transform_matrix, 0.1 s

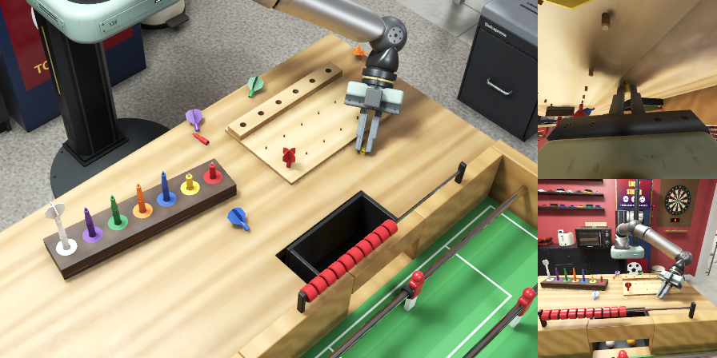R 750 153 16, 37 -60 -71, 85 52 0, 10. Base. Camera 1377 -716 1130, -47 45 -76, 68 73 1
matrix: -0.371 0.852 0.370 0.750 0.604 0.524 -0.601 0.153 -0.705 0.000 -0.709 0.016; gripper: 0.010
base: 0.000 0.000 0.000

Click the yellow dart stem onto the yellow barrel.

matrix: -0.388 0.843 0.374 0.750 0.597 0.539 -0.594 0.152 -0.702 -0.007 -0.712 0.023; gripper: 0.000
